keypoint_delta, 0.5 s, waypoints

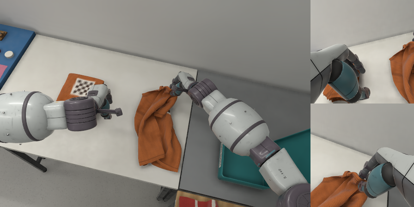R 147 903 553, -33 94 4, 15 2 99, 0, tips 21 52 151, 31 68 154, 6 66 153. L -124 803 408, 16 99 5, 16 2 -99, 42, tips 22 -27 153, 30 -89 155, 6 -89 154. Base. Camera 986, 6 88 47, 100 -7 0

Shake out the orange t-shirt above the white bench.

R520496495496498490490498491t503518493i498484493m500495498 L534519509507499507497501496t500499500i500500500m500500500 B500500500
